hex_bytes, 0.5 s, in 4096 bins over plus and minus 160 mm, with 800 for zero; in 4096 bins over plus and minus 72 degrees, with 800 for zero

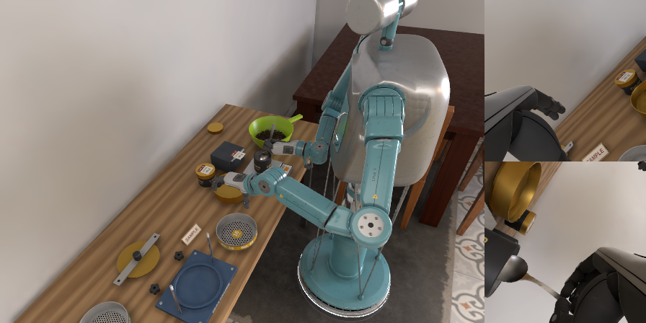R 57 892 1159, -49 15 86, -86 -23 -46, 0, tips 18 36 106, 19 54 108, 6 36 92. L -84 829 793, -25 95 16, 80 30 -52, 96, tips 15 12 123, 21 -106 124, 4 -106 125. Base. Camera 1076, -4 65 76, 100 6 0

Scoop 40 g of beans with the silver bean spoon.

6D77EDB0F9ABC7B87CFEC800800800800800800800800800800800800800800800000800800800800800800800800800800800800
